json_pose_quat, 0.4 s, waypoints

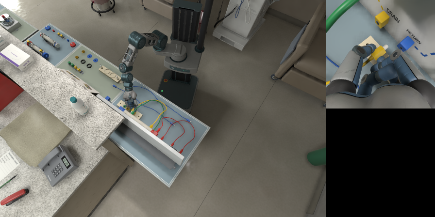R 627 -232 854, 62 25 -74, -11 -91 -41, 9, tips 0 -28 165, -16 0 125, 0 1 146, 23 0 95. Base. Camera 1149 227 2247, -39 -14 -91, -29 96 -3
{"arm": {"position": [0.627, -0.232, 0.854], "rotation": [0.178, -0.925, 0.122, -0.312], "gripper": 0.009, "thumb": [0.000, -0.028, 0.165], "index": [-0.016, 0.000, 0.125], "middle": [0.000, 0.001, 0.146], "ring": [0.023, 0.000, 0.095]}, "base": [0.000, 0.000, 0.000]}

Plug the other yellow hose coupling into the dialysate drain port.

{"arm": {"position": [0.662, -0.179, 0.838], "rotation": [0.178, -0.925, 0.120, -0.313], "gripper": 0.000, "thumb": [0.000, 0.006, 0.150], "index": [-0.020, 0.000, 0.121], "middle": [0.000, -0.017, 0.132], "ring": [0.023, 0.000, 0.099]}, "base": [0.000, 0.000, -0.001]}
